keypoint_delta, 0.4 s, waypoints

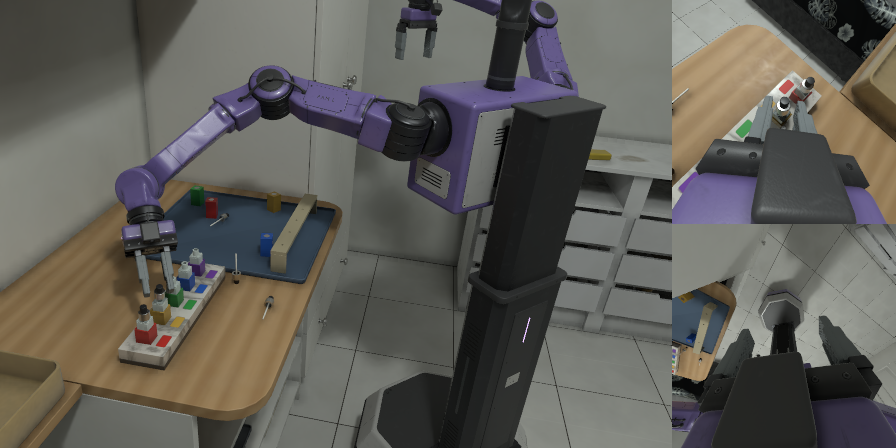R 242 285 1634, 0 100 0, 84 0 54, 94. L -292 601 863, 31 66 -68, -91 0 -41, 32. Base. Camera 704, 3 46 89, 100 -6 0

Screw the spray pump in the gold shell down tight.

R500500500 L521474475456547554462547539 B500500500
